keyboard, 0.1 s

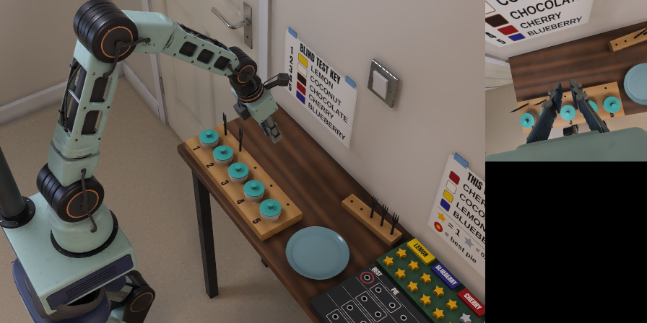R 51 1177 1168, 29 94 20, 57 0 -82, 20. Base. Camera 2164, -1 74 67, 100 2 0

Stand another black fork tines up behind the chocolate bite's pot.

> d19 f2 s13 q1
